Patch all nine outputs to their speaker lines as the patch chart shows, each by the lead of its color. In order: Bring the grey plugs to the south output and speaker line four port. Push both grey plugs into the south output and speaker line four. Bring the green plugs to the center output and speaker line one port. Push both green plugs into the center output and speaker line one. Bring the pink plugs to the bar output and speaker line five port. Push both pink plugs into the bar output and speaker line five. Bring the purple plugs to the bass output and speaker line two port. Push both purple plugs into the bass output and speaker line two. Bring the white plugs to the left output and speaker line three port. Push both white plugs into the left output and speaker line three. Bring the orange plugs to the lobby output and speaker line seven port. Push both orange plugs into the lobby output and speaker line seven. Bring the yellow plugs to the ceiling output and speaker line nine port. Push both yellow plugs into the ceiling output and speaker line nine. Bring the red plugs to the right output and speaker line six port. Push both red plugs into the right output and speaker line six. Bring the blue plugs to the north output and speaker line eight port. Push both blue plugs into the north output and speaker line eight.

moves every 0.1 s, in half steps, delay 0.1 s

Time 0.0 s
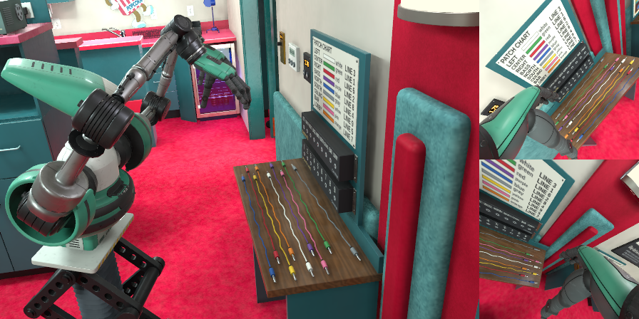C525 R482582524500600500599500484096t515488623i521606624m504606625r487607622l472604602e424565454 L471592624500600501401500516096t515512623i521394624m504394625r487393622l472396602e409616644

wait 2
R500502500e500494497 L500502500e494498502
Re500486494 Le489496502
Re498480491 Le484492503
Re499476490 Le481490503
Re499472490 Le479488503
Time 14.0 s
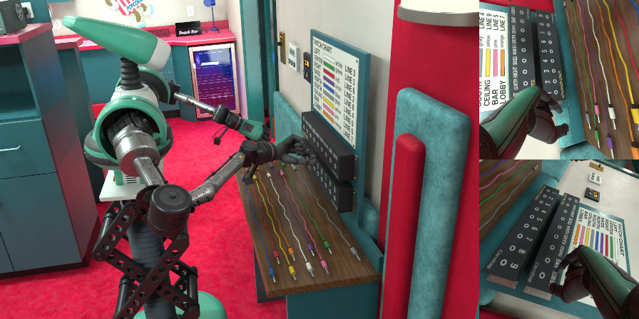C525 R540647546588542479528490595011t515528624i515566626m506543575r490540566l478539559e444626463 L510667655548570553426500567012t515472625i515435626m506457574r490460566l478461559e411620704

R451578440505532543500e474490485
R454562453505528533500e480490489
R463546463502522524500e485492492
R473528475502514517500e490496495
R485514486501508510500e496498498
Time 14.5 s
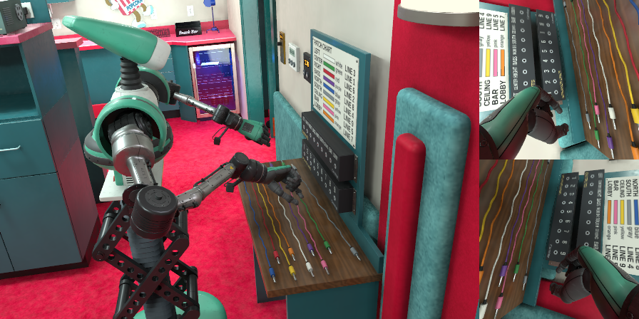C525 R528666532563568462553498585011t515528624i515566626m506543575r490540566l478539559e438623459 L510667655548570553426500567012t515472625i515435626m506457574r490460566l478461559e411620704

R493506495
hold
R500500500498500501500
R500500500
hold
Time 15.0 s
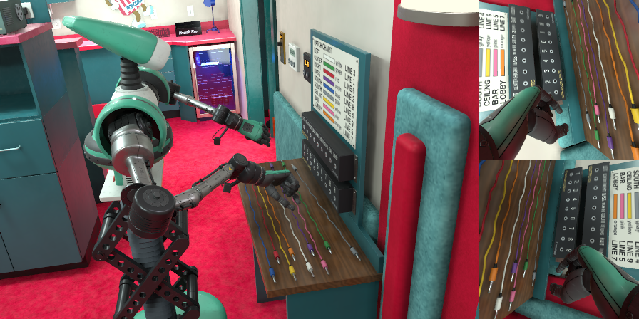C525 R526667531560569461555500584011t515528624i515566626m506543575r490540566l478539559e438623459 L510667655548570553426500567012t515472625i515435626m506457574r490460566l478461559e411620704

R503504497500504500500 L503504503500496500500
R510510494500510500500 L507508508500490500500
R519518489500518500500 L513514515501482502500
R525524483500524500500 L520520520501476502500
R533530477500530500500 L527528525500468500500e531536481
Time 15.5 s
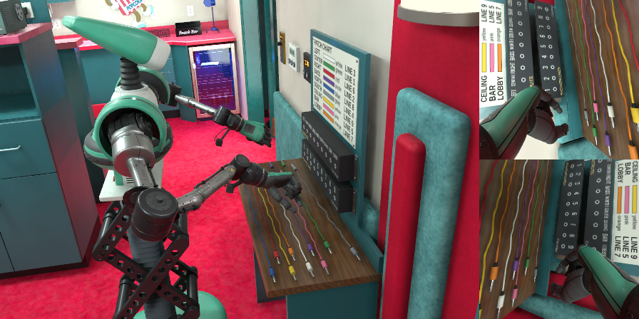C525 R529670529556570455563500578011t515528624i515566626m506543575r490540566l478539559e440629463 L512670657543570558420500560012t515472625i515435626m506457574r490460566l478461559e414625702

R539532474500534500500 L528530529502464499500
R539534474500534500500 L529530530502462499500
R539534474499534498500 L529532530500462500500
R539534474497536500500 L529530530500464500500
R539534474500534500500 L529530530501464502500
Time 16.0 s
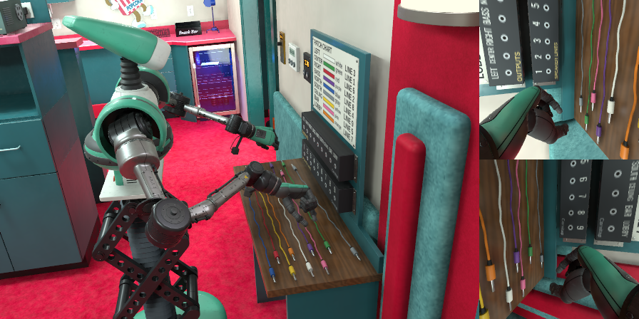C525 R538679522539570440583501555011t515528624i515566626m506543575r490540566l478539559e446642473 L519678666521570568405500530012t515472625i515435626m506457574r490460566l478461559e423635695

R540534479504530499500 L530532529500464500500
R542532482509526498500 L534534527497466497500
R545532491515520495500 L538538520492470497500
R548528498520514493500 L544540515486474493500
R551528504528510492500 L550544509481478490500
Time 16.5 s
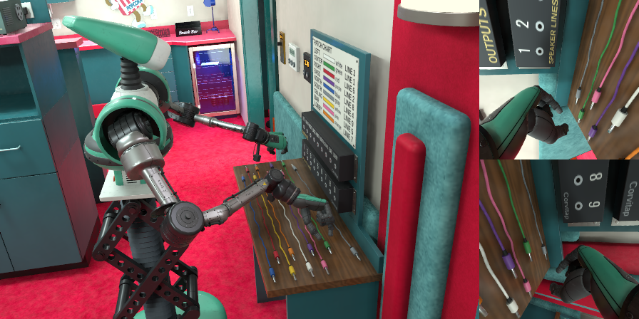C525 R549689517525575438594496533011t515528624i515566626m506543575r490540566l478539559e451648483 L528688673501573569400502499012t515472625i515435626m506457574r490460566l478461559e433644684

R552526508532506491500 L555544503480484489500
R553526510531504489500 L552538500484490490500
R552524508528504489500 L547530502488494492500
R548524506522502492500 L534520502492496494500
R541520507516500494500 L521510503
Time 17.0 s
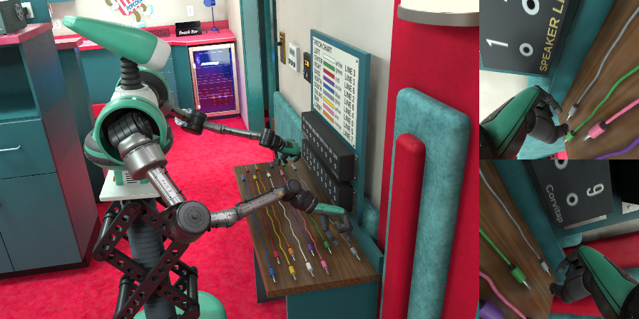C525 R563697520527586457595482524011t515528624i515566626m506543575r490540566l478539559e455651491 L541698674498582558401508486012t515472625i515435626m506457574r490460566l478461559e440647675

R529512506e517496514 L508504501
R518506503503500497500
R508502501
L500498500
hold
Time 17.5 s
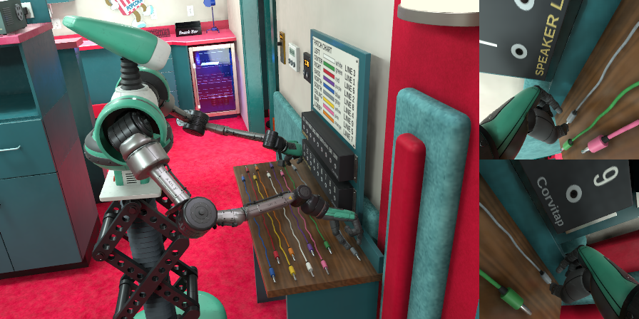C525 R569699521529588462595479523011t515528624i515566626m506543575r490540566l478539559e457650493 L542699674499582557401509486012t515472625i515435626m506457574r490460566l478461559e441647674

R500500500
Rt500499500
R501508502
R504516502502500499500
R503522503
R501522502
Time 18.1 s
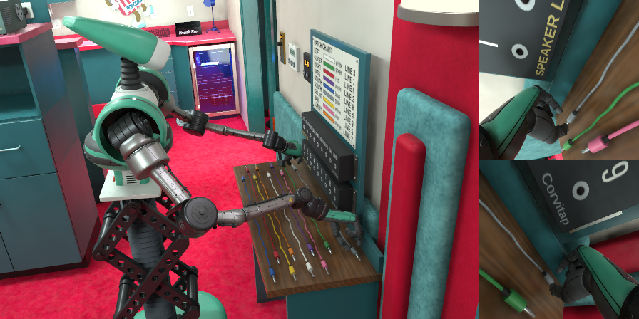C525 R570702521529588462595478523012t515527624i515566626m506543575r490540566l478539559e457651495 L543699674499582557401509486012t515472625i515435626m506457574r490460566l478461559e441647674

R497520500
R497514500
R496508498
R495508497
hold
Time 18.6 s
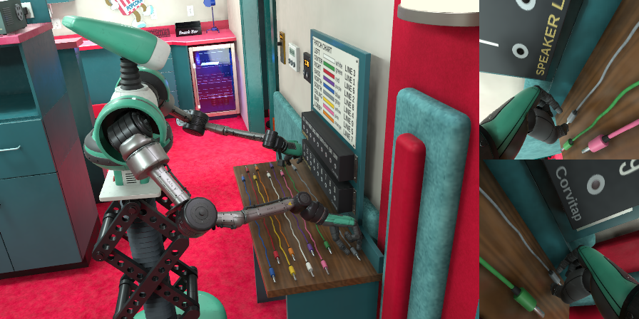C525 R569705522530588462595478523010t514530624i515566626m506543574r490540566l478539559e457652495 L542699674499582557401509486012t515472625i515435626m506457574r490460566l478461559e441647674

hold
Rt502497501i500499500
Rt502502501i501494500
hold
Rt502503501i501494500
Rt502505500i500499500
Rt502505500
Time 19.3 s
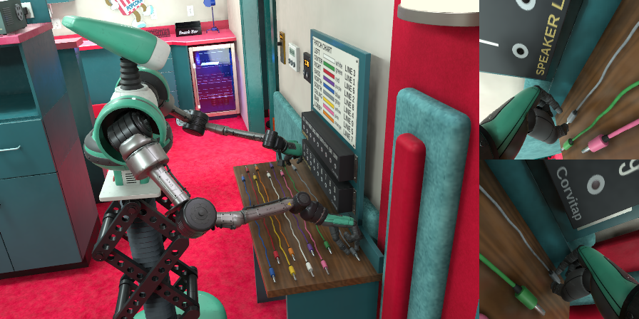C525 R568705522529588462595478523005t514532625i516560626m506543574r490540566l478539559e457652495 L542699674499582557401509486012t515472625i515435626m506457574r490460566l478461559e441647674

Rt502506500
Rt502505500
Rt502501500i500498500
Rt502505498i501491498m500500499r500500499
R502504499t502510496i502486495m500500497r500500497l501500497
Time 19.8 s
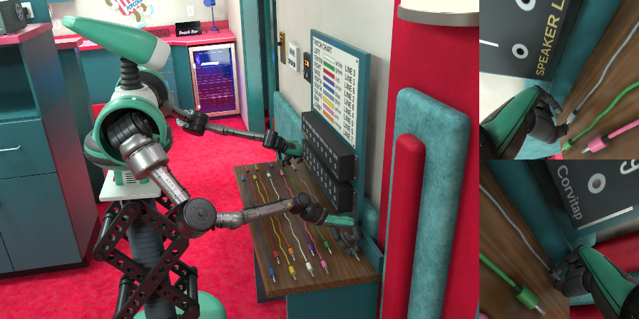C525 R568705521529588462595478523000t513537625i516561626m506543575r490540566l478539559e457652495 L542699674499582557401509486012t515472625i515435626m506457574r490460566l478461559e441647674

Rt503514495i503484494
Rt502512496i502487495m500500497r500500497
R496502498t502507498i501493498m500500497r500500497l501500497
R493500498m500500497
R486500496m500500497r500501498l500501498
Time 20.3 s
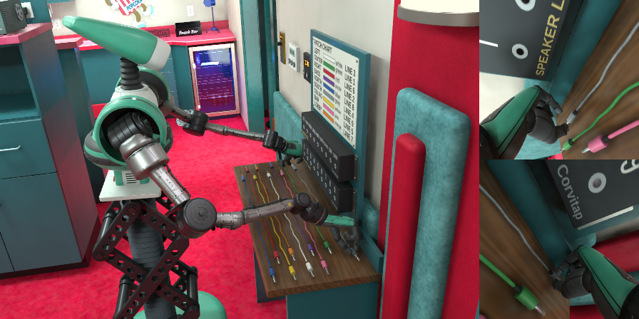C525 R568705521530588462595478523000t514537624i516559625m506544570r490540561l479539555e456652495 L542699674499582557401509486012t515472625i515435626m506457574r490460566l478461559e441647674

R479500497
R470500496m500500497r500501499
R465500496m500500498
R466500495m500500499
R475500495t501507498
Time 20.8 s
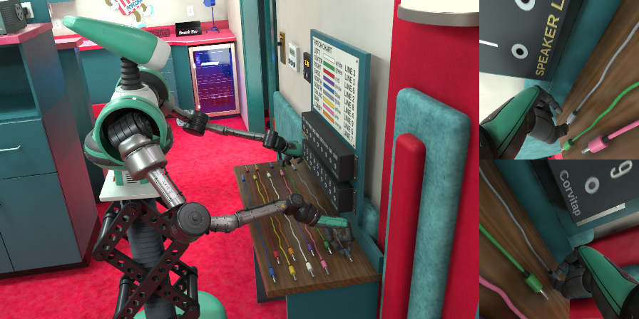C525 R561705520530588462595478523000t514537624i516559625m507544567r490541560l479540554e451653490 L542699674499582557401509486012t515472625i515435626m506457574r490460566l478461559e441647674

R485500497t500503499i500497499
Rt500499500i500501500
R500500500
Rt500498500i500501500
Rt500498500i499502500
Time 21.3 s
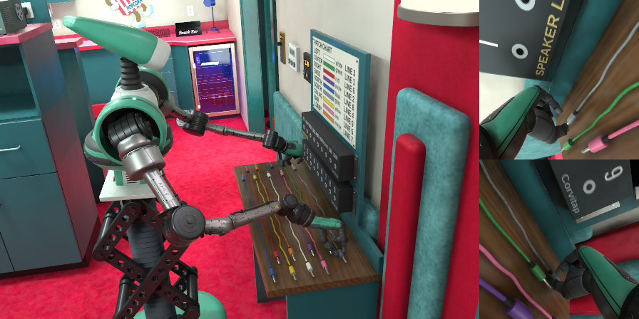C525 R559705520529588462595478523001t514536624i516560626m507544567r490541560l479540554e449653489 L542699674499582557401509486012t515472625i515435626m506457574r490460566l478461559e441647674

Rt500496500i499503500
Rt501492500i500506500m500500502r500500502l500500502
Rt501490500i500504500m500498504r500500503l500499503
Rt502491501m500498504r500500503l500498503
Rt502492501m500499504l501499503
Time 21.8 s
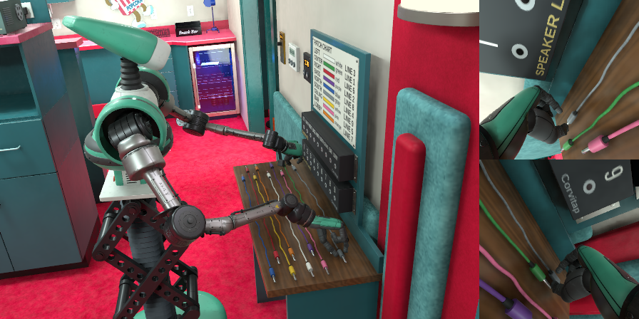C525 R559705520529588462595478523009t514530623i515566626m507543570r490541562l479539556e449653489 L542699674499582557401509486012t515472625i515435626m506457574r490460566l478461559e441647674

R501496502491502502500r500500502l500500502
R504488505478504508500
R507482508468508512500m500501502r500500502l500500501
R507478508464508513500t500503500
R507484508464508513500r500499501
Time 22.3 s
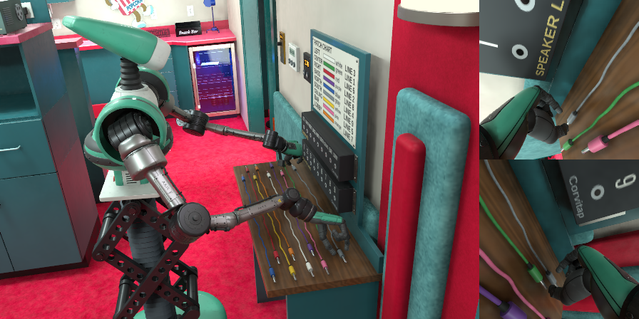C525 R559702520522582447597488522016t516523625i515566626m507543573r490541565l478539559e455653495 L542699674499582557401509486012t515472625i515435626m506457574r490460566l478461559e441647674

R505490506466508513500t499504500r500499501
R504496505475506511500
hold
hold
R498498501499500498500
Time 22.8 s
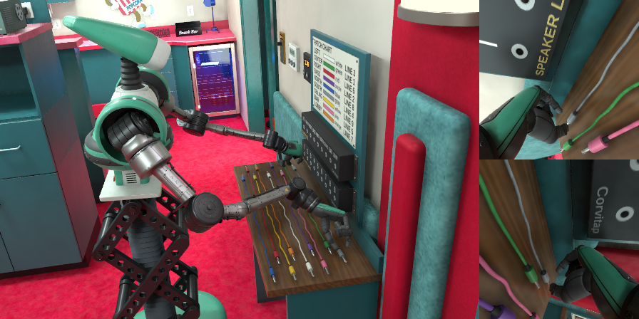C525 R560700521513570430598501519012t515527625i515566626m507543574r490540566l479539559e461652502 L543699674499582557401509486012t515472625i515435626m506457574r490460566l478461559e441647674

hold
R500500500
Lt500499500
R502504499501504502500 L500502500504500502500t500500499
R502510499501506502500 L503506500512500505500t500500499
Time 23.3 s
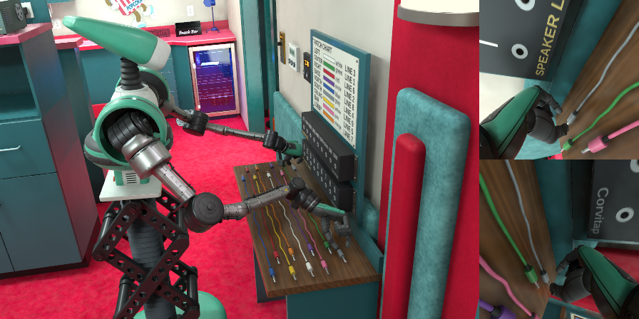C525 R560700521513569429598500519012t515528625i515566626m507543574r490540566l479539559e461652503 L542699674499582557401509486012t515472625i515435626m506457574r490460566l478461559e441647674

R503518500500508500500 L507512499519498507500t500501500
R502522499500506500500 L509516498526496509500
R502522499500504500500 L507520496522498507500
R502520499 L504524499514498504500
R498514501 L500520500
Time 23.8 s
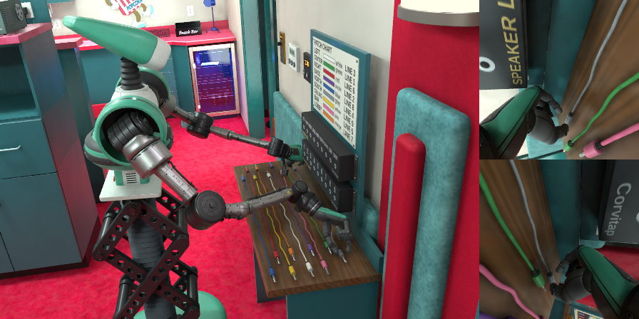C525 R561705520509570429599501513012t515528625i515566626m507543574r490540566l479539559e462653507 L544703674493570571401505485013t515473624i515435626m506457574r490460566l478461559e447648666

R496508501 L496516498
R494506500 L494512500
R493506498t501500500 L494508500
hold
Ri500497499 Lt503502501
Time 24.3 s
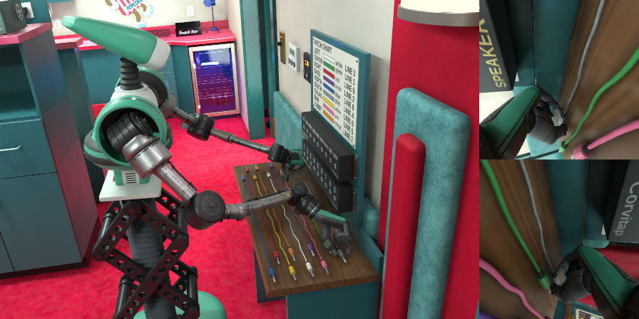C525 R560707521509570429599500513012t514528624i515568626m507543574r490540566l479539559e461653506 L543706674493569572401505485011t513471624i515434626m506457574r490460566l478461559e447649665

Rt501500500i500496499 Lt503501501i500501500
Rt501504500i501493499 Lt502496501i500506500
L497506503t502496500
Rt501504500i501495500 Lt502495500i500507500
Rt501505500i501495500 Lt502494500i501507500
Ri501494500 Li501508499
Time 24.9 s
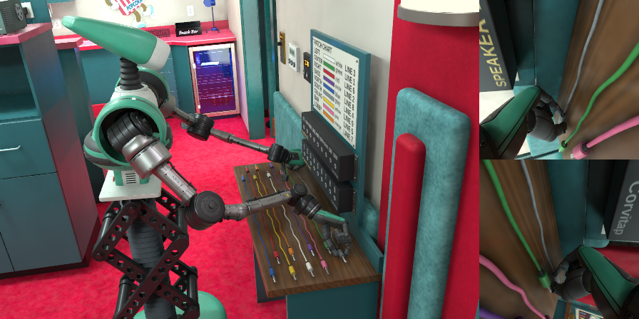C525 R560706521509570429599500513006t514532624i515564626m507543574r490540566l479539559e461653506 L543706674493569572401506485004t513467625i515439627m506457574r490460566l478461559e447649665

Rt501504500i501493500 Lt502495500i501510499
Rt500505500i501492499 Lt502496499i501508498
Ri501491499 Lt502491497i502513496m500500498r500500498l501500499
Rt500503499i501492498 Lt503485495i503517493m500500497r500500497l501499497
Rt501508497i502487496m500500498r500501498l500501499 Lt504483494i503516493m500500497
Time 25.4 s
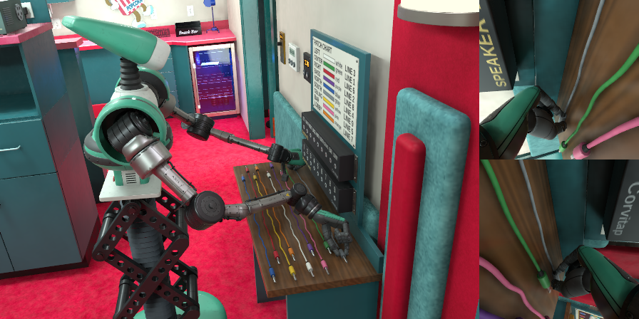C525 R560706521510570429599500513001t514536625i515561627m507543574r490540566l479539559e461653506 L543706674493569572401506485002t513467625i516443627m506457572r490460564l479461558e447649665

Rt502513495i503482493m500500497r500500497l501500497 Lt504482494m500500497r500500497l501500497
Rt502514495i503482493m500500497l501501497 Lt503484494m500500497r500500497l501500498
R497504500t502515495i503481494m500500497r500500497 L497504503t503485495m500500497l500500498
R497500500i503482494m500500497r500500497l501500498 L497498503m500500497r500500497l500500498e502494509
R499490498m500500497l500500498e503494492 L498490501
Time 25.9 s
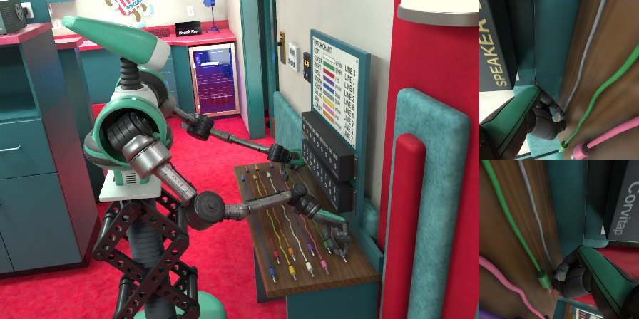C525 R560706521509570429599500513000t515536624i515560627m507543570r491540562l479540556e461653506 L543706674493569572401505485001t514465624i516442626m506456568r490460560l479460554e447648666

R499480498t502514495m500500497r500500497l500500498 L498478501m500500497r500499497l500499498
R500466500t501510497i502487496m500500497l500500498 L489466499t502490497i502513496m500500497l500499498
R499456498t501507498i502491497m500500497r499500497l500501498 L472456498t501494498i501509497
R500462500r499501498 L472464498t501492498i501510497m500499498r500499499l500499499
R500482500m500501498 L484482500t502490497i502511496
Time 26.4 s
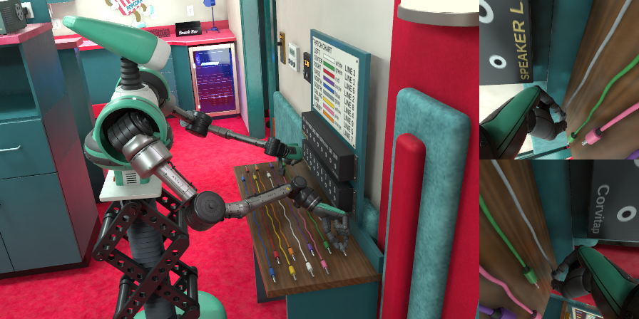C525 R560698520509570429599501513001t515535625i516559626m507544565r490540558l479540553e462652503 L539697673493570571401506485002t514466624i516442626m506456564r490459557l478459552e443647672

Rm500501499r500502500l500501500 L497498500501500502500t502487496i502512496r500499499
Lt501491498i501508498
Lr500499500
Lm500500501l501500501
Lr500500501
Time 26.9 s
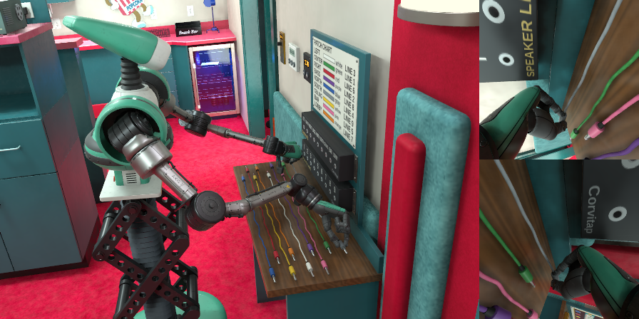C525 R560698520509570429599501513002t515535625i516559626m507545564r490542558l478541553e462651503 L539697673492569572401505485003t514466625i516442627m506455564r490458557l478459552e443647672

R497498500 L497498500
R489496499500496500500 L487496498500504500500
R475494498500490500500 L474494494498510501500
R452488496500484500500 L451488489500516503500
R434482497500478500500 L433480484501524504500i502510497
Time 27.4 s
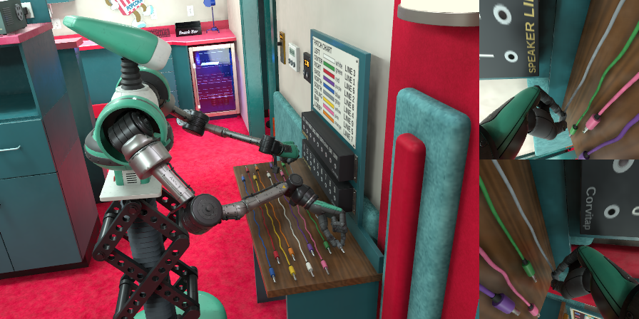C525 R555696520514570430598501520002t515535625i516559626m507545564r490542558l478541553e457652497 L533696672497569572400504492003t514466625i516442627m506455565r490458558l479459552e438647677

R418478500498472501500t502510497i501490497 L421474479501530504500
R415474502498468501500t502512496i501488496r500501499l500500499e444476414 L423470472501534504500t502489497i502511496e439470564
R425468512500466500500t502513496i501487496m500500499r500501498 L439466463500536503500t502488496i502512496m500500499r499499499l500500499
R443464523501466502500t502514495i502486495 L459462456500536503500t502486495i502513495
R465458539500466503500t502515495i503484495 L480460446500536503500t502485495i502515495m500500498r499499498
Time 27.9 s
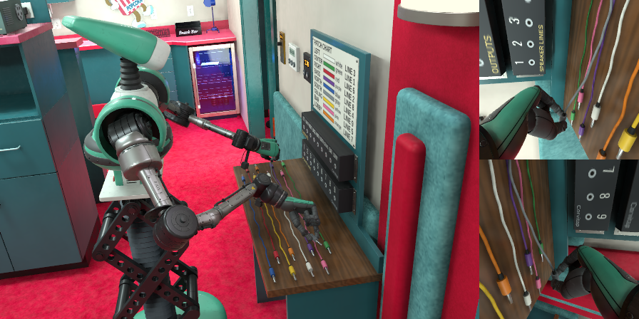C525 R536689523534569437588500547001t516536624i516559626m507545564r490543557l478541552e444647477 L517687663517569570403501523002t514466625i517442626m506455564r490457557l479459552e424640692

R482452550500464503500t502516494i503483494l500501499 L494458441500538503500t502484495i502516494
R490448556501464502500 L500456439498538501500l500500499
R493446556501464502500m500501499 L500456439500538500500
R494444558501464502500t502515495 L500456439500538500500t502487496i502514495
R494444558501464502500t501513496i502485495 L500456439500538500500t502485495i502515494
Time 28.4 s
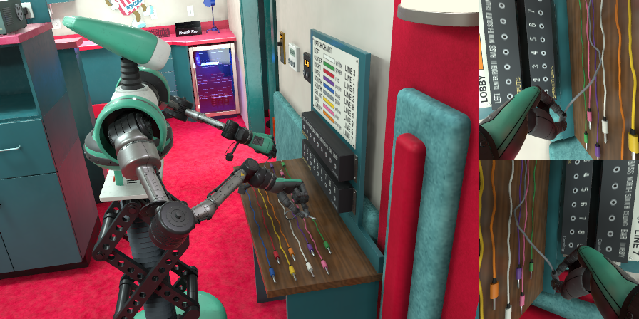C525 R533675538552570451568501574001t516536624i516559626m507545563r490543556l478542551e446641473 L517676646540569560417500555002t514466625i516442626m506455563r489457556l478458551e423636695

R494446558501464502500t502515495i503483494 L502456441500538500500i503516494
R496446556500464500500 L502456441497538500500
R496446556500464500500i503484494 L502456441497540500500
R495446555501464502500 L502456441500540500500e518476506
R496446556501464502500 L502454441500538500500
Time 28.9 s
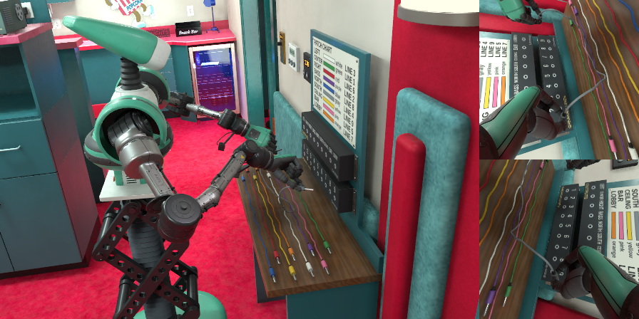C525 R532660554565570471539502592001t516536624i517559626m507546563r490543556l478542551e452636473 L518665629558569542441500581002t514466624i517442626m506455563r489457556l478458551e427631696

R497446555501464502500 L502454441500538500500
R496446556501464502500 L502456441498538501500
R497446555501464502500 L503458442498538501500
R497446555501464502500 L505462445498536501500
R498448552501466502500 L509472450499534498500
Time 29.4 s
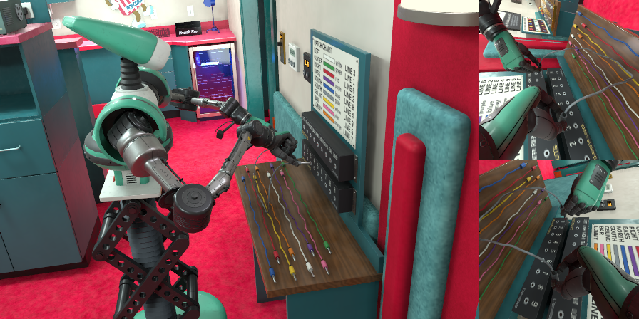C525 R532646570570571494507501600001t516536624i517559626m507546563r490543556l478542551e460632477 L519653613569570520472499596002t514466624i517442626m506455563r489457556l478458551e434626695

R498454547503470500500 L517492462499526498500
R499466538503476500500 L527514476498518501500
R505482530501484502500 L536538490498510501500
R512498524500490500500 L543556500500504500500t503486495i501514495
R521514521500496500500t502511496i501489496 L544564505500502500500t503484495i501515495
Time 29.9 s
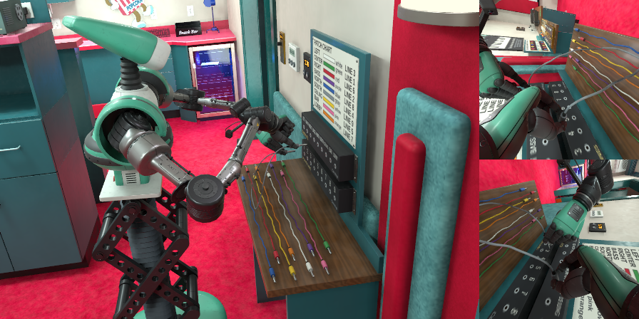C525 R533639580570571508487501599001t516536624i517559626m507546563r490543556l478542551e467630483 L527659606571570510487500599002t514466624i516442626m506455563r489457556l478458551e440628690

R527524522t501508498i500492498 L545562506
R530528519m500499501r500500501l501499501 L539558506
R532528515m500499502 L534548505i503516494
R526522509r500499501 L527536503
R520516504 L520524501t502486496i502514495
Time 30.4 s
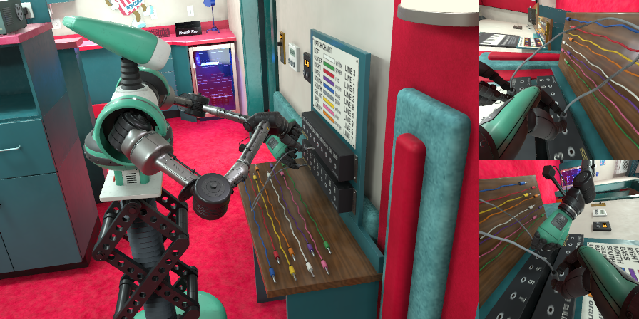C525 R540646585569571509487501599002t516535625i515560627m507545564r490543557l478541552e470633489 L537673608571570509488500599002t514465624i516442626m506455563r489457556l478458551e443632686

R513510502 L513514502t502491497i501509497
R507506502 L506508500t502492498i501507498m500500501r500500501l500500501
Lm500500502l501500501
L500500500
Lt501491497r500501501l501500501
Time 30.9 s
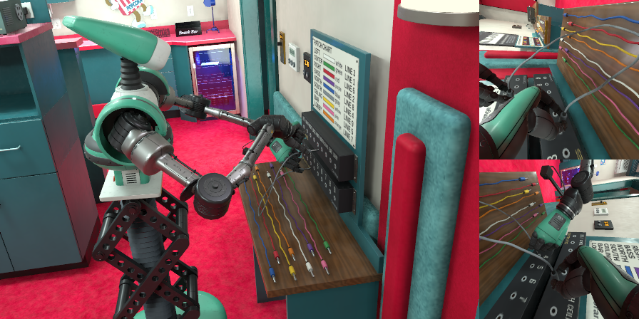C525 R542647585570571509487500599002t516535625i515560627m507545565r490542557l478541552e470633490 L539676608571570509487500599003t515466625i516442626m507455564r490457557l478458552e444633685

hold
R502498499
R503498500 L501498502
R506498500500498503500 L504498502500500503500
R507498499500496503500 L507500505500502506500
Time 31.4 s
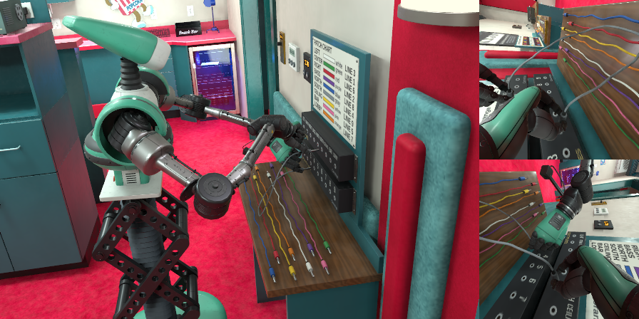C525 R543647585569572509487500599002t516535625i515560627m507545565r490542557l478541552e470633490 L540676609570570509487500599002t514466624i516441626m507455564r490458558l478459552e444632684

R510496499500496503500 L508500503500502506500
R510498499500498503500 L510498505500500506500
R510498502 L510498502
R510498502 L510500502
R510498502 L508500501
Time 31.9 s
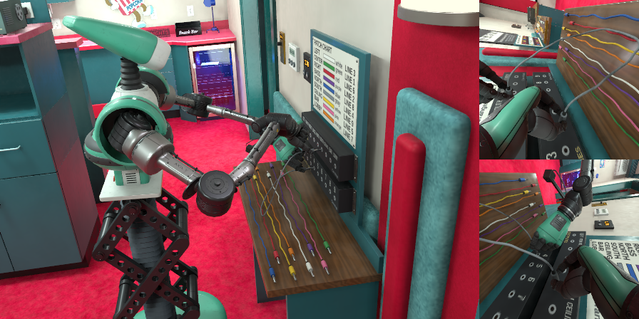C525 R546647586567573510485500599002t516535625i515560627m507545565r490542557l478541552e472632492 L542676609568573508488500599002t514466624i516441626m507455564r490458558l478459552e446631684

R508500501 L508498501
R506500500 L506498500
hold
hold
hold
